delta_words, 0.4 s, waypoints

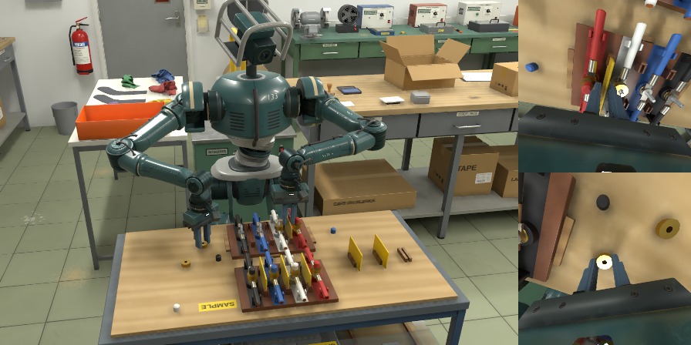R -177 871 1301, 0 100 1, -65 0 -76, 25. L 92 823 1349, -2 100 0, -99 -2 -16, 14. Base. Camera 903, 0 44 90, 100 0 0

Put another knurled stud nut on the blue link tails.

R right 10 up 25 away 5 ccw 14 close 8 L right 5 up 30 near 5 tipaway 0 B501500499
